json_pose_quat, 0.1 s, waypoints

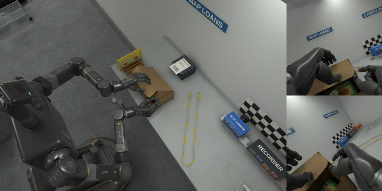R 570 -70 122, 95 26 -15, 29 -92 25, 7, tips 15 31 125, 16 62 126, 7 43 72, -10 41 64, -21 38 58. L 558 2 186, 67 -35 -66, -70 1 -72, 43, tips 15 -18 125, 22 -76 125, 4 -76 125, -12 -77 122, -27 -79 109. Base. Camera 321 -563 1185, 17 46 -87, 85 -52 -10
{"right": {"position": [0.570, -0.070, 0.122], "rotation": [0.005, -0.731, -0.196, -0.653], "gripper": 0.007, "thumb": [0.015, 0.031, 0.125], "index": [0.016, 0.062, 0.126], "middle": [0.007, 0.043, 0.072], "ring": [-0.010, 0.041, 0.064], "little": [-0.021, 0.038, 0.058]}, "left": {"position": [0.558, 0.002, 0.186], "rotation": [0.154, -0.588, 0.695, -0.384], "gripper": 0.043, "thumb": [0.015, -0.018, 0.125], "index": [0.022, -0.076, 0.125], "middle": [0.004, -0.076, 0.125], "ring": [-0.012, -0.077, 0.122], "little": [-0.027, -0.079, 0.109]}, "base": [0.000, 0.000, 0.000]}

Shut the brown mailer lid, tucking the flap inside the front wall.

{"right": {"position": [0.548, -0.083, 0.125], "rotation": [0.004, -0.733, -0.194, -0.652], "gripper": 0.009, "thumb": [0.015, 0.029, 0.125], "index": [0.016, 0.064, 0.126], "middle": [0.007, 0.044, 0.074], "ring": [-0.010, 0.040, 0.065], "little": [-0.020, 0.039, 0.058]}, "left": {"position": [0.558, 0.002, 0.185], "rotation": [0.155, -0.587, 0.695, -0.385], "gripper": 0.044, "thumb": [0.014, -0.017, 0.125], "index": [0.021, -0.076, 0.125]}, "base": [0.000, -0.001, 0.001]}
